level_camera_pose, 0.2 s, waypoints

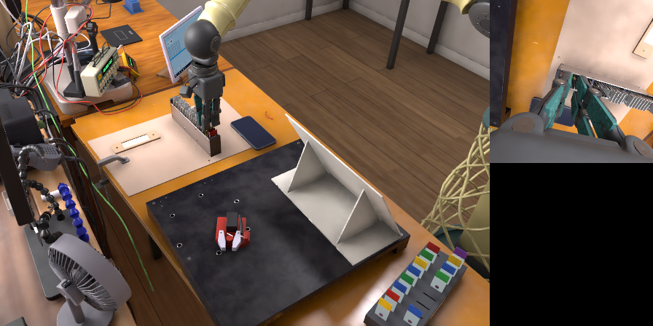R -101 719 974, 0 100 0, -58 0 81, 12. Base. Camera 824, 0 67 74, 100 1 0
R475680493500600500442500581012 B500500500

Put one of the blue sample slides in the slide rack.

R475675493500600500443500582012
